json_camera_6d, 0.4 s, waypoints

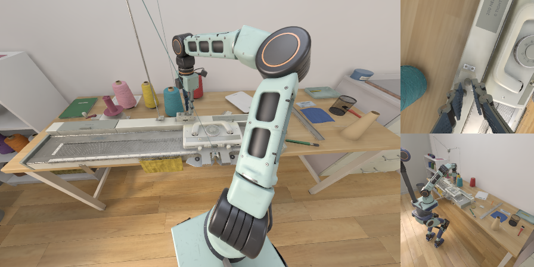R -58 -130 689, 0 68 73, 62 58 -53, 20. Base. Camera 525, 0 -69 -72
{"arm": {"position": [-0.058, -0.130, 0.689], "rotation": [0.786, -0.454, 0.421, 0.619, 0.575, -0.535], "gripper": 0.020}, "base": [0.000, 0.000, 0.000]}

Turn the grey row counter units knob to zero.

{"arm": {"position": [-0.052, -0.124, 0.697], "rotation": [0.787, -0.451, 0.420, 0.617, 0.576, -0.537], "gripper": 0.020}, "base": [0.000, 0.000, 0.000]}
